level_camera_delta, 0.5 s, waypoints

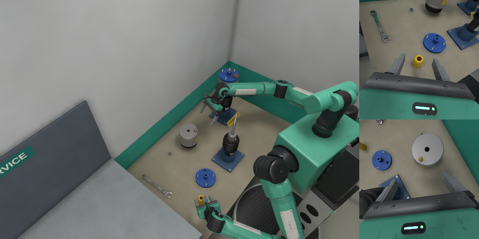R 124 1221 1062, -41 87 -26, -50 2 87, 110. L 75 1328 572, -22 59 78, 96 -2 29, 68. Base. Camera 2091, -3 76 65, 100 4 0

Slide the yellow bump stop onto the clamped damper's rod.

R475501505503501500500 L515561512501493502500 B500500500
